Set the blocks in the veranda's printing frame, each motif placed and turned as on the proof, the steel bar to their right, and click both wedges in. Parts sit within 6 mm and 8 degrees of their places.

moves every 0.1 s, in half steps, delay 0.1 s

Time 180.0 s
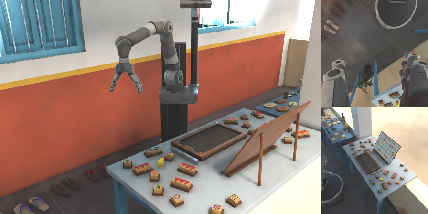C521 R441645694500600500600500494152t500408676i530590678m500590678r470590678e503560770

hold
B500500494
B500500480
R498500502 B500500463
B500500449
R498500502 B500500442
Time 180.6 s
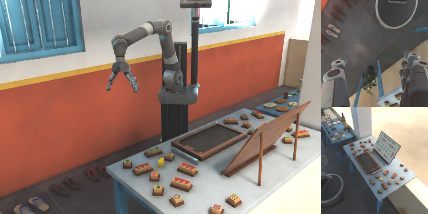C521 R433645701500600500599500486152t500408676i530590678m500590678r470590678e501560771

B500500444
B500500452
B500500467
B500500485
R503500496 B504500497
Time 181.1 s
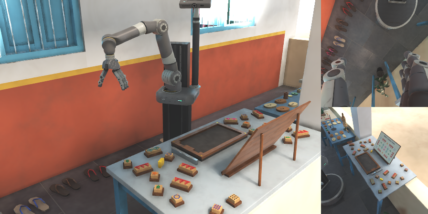C521 R416645718500600500595500469152t500408676i530590678m500590678r470590678e495560775

B511500501
B519500501
B528500501
R500500500 B536500501
B542500501
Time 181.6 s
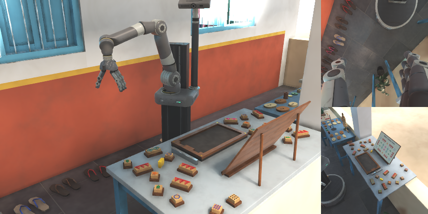C521 R413645708500600500595500469152t500408676i530590678m500590678r470590678e492560767

B548500501
B555500500
B560500500
B563500501
B566500501
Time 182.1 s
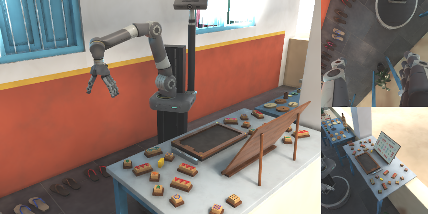C521 R404645680500600500595500469152t500408676i530590678m500590678r470590678e484560740

B567500500
B569500500
B568500501
B567500501
B565500501
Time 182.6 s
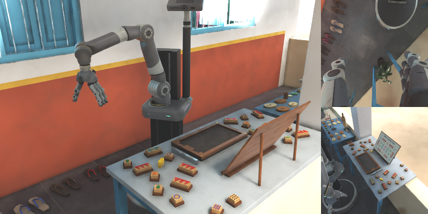C521 R392645643500600500595500469152t500408676i530590678m500590678r470590678e472560705

B561500500
B557500500
B551500500
B545500501
B539500501
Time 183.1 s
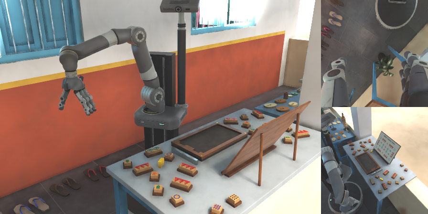C521 R383645613500600500595500469152t500408676i530590678m500590678r470590678e462560673

B532500500
B523500500
B515500500
hold
B501500504
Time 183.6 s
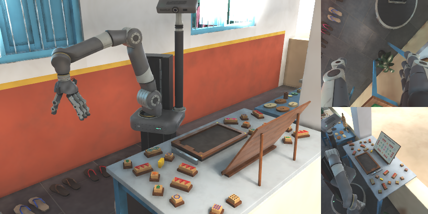C521 R379645600500600500595500470152t500408676i530590678m500590678r470590678e457560658

B500500513
B500500524
R503500496 B500500534
B500500544
B500500553
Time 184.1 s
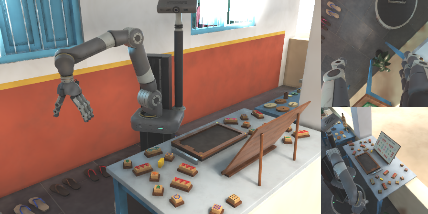C521 R387645591500600500597500478152t500408676i530590678m500590678r470590678e459560656

B500500560
R502500498 B500500566
B500500571
B500500575
B500500577
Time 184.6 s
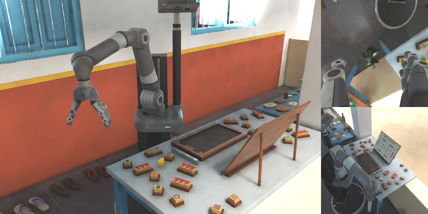C521 R414645570500600500600500503152t500408676i530590678m500590678r470590678e468560651

R500500500 B500500577
B500500576
B500500574
B500500570
B500500564
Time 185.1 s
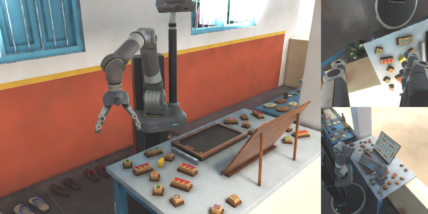C521 R451645555500600500595500532152t500408676i530590678m500590678r470590678e479560649

B500500557
B500500549
R498500500 B500500541
B500500531
R498500500 B500500520
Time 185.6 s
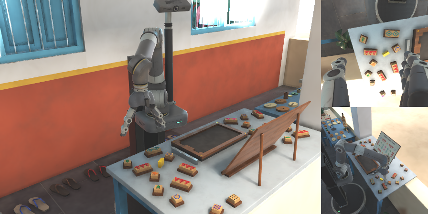C521 R478645552500600500587500549152t500408676i530590678m500590678r470590678e487560649

R498500502 B500500509
R496500501
hold
hold
hold
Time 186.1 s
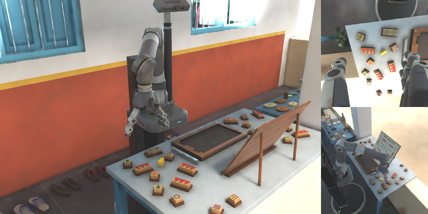C521 R480645552500600500586500552152t500408676i530590678m500590678r470590678e489560649

Ri500501500r500501500
Ri500508497r500508497
Ri500517491r500517491
Ri500528483r500528483
Ri500524485r500524485
Ri500518487r500518487
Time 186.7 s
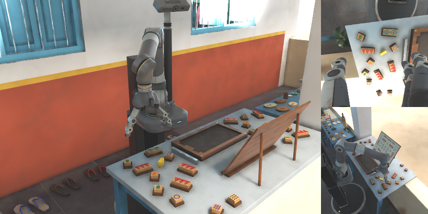C521 R480645552500600500586500552152t500407676i530611667m500590678r470611667e489560649

Ri500509492r500509492
hold
hold
R503502494500504500500t500506500m500494500
R508508487500508500500t500512500m500488500
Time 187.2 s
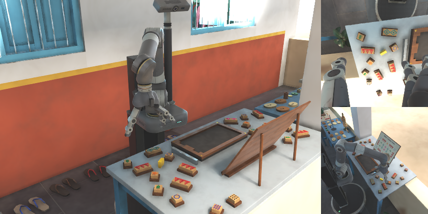C521 R480645552500600500586500551152t500407676i530624657m500590678r470624657e489560649

R511514477502514498500t500511500m500489500
R514518468503522496500t500510499m500490499
R520526456501530496500t500508499m500489499
R525530447501536494500t500507500m500489500
R526532441501540494500t500507500m500488500
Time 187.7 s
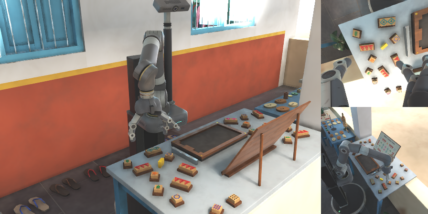C521 R485650543503600501595497532125t500423676i530625656m500572678r470625656e489563640

R526536439501542494500t500507500m500487500
R528536439499542494500t500507500m500488500
R529536437497542494500t500508500m500488500
R529536437497542494500t500508499m500488500
R529536437497542492500t500509500m500488496
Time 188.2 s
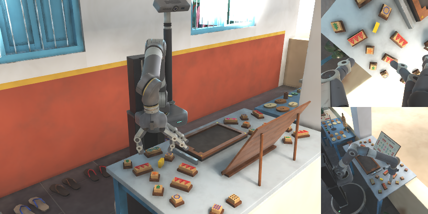C521 R493660526509600500599491492098t500432676i530625656m500554678r470625656e491571624

R529536437497544494500t500509500m500488491
R527536437495544493500t500510500m500487484
R529536437495542493500t500510500m500488486
R528536439495542493500t500510500m500489491
R529536437493542495500t500510495m500491496
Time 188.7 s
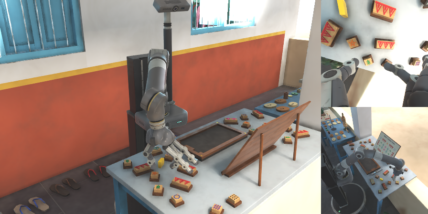C521 R501670508514599494586485452065t500445676i530625656m500534662r470625656e495581610

R531534437493542495500t500512490m500497499
R528526441493542495500t500512486m500497500
R526518445493538495500t500512485
R520508454494532497500t500511490
R517502464494524497500t500508495m500499500
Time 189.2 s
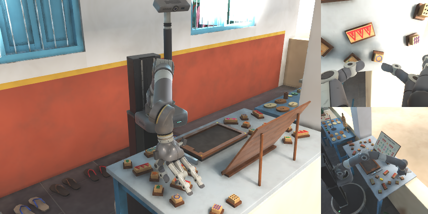C521 R508678492514598484561479424040t500464661i530625656m500527660r470625656e500592601

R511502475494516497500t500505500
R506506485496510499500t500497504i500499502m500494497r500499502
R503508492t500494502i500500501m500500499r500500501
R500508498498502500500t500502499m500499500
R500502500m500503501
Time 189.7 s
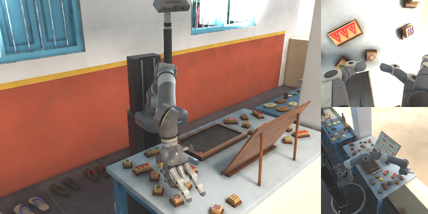C521 R511680487512597481552477418035t500466660i530625657m500524659r470625657e503596598

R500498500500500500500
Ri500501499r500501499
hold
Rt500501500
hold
